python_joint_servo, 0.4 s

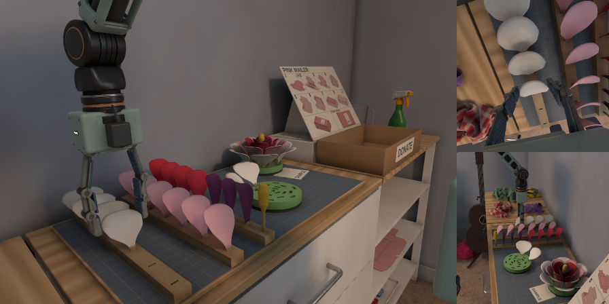R joints -23 49 -7 90 8 42 13, 550 171 882, -1 0 -100, 0 -100 0, 71. Torso joints 415. Base. Camera 75 369 1108, 69 -68 -25, -71 -70 -3
arm.servo_j([-0.398, 0.851, -0.116, 1.572, 0.133, 0.733, 0.226])
arm.gripper.move(0.071)
torso.move(0.415)
base.move(0.000, 0.000, 0.000)

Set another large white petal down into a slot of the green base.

arm.servo_j([-0.400, 0.829, -0.118, 1.577, 0.130, 0.750, 0.228])
arm.gripper.move(0.070)
